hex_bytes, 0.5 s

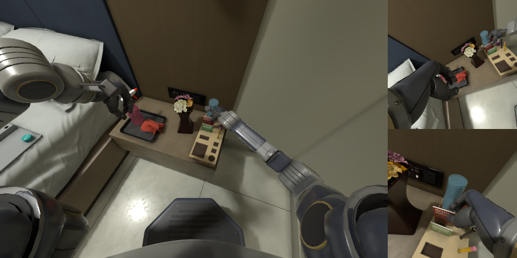R 105 633 523, -36 91 21, 35 -8 93, 0, tips 15 39 124, 24 52 125, 6 52 125, -10 43 56, -22 42 51. L -214 329 298, 0 100 0, -17 0 -99, 12, tips 15 -33 124, 23 -60 126, 6 -60 125, -10 -41 66, -21 -39 59. Base. Head 0 54. Camera 755, 0 81 58, 100 0 0

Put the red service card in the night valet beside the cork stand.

7787F78267FE93581BFF0800800800800800800800800800800800800800800800800800800800800800DEC800800800800800800800800800800800800800800800800800800800800
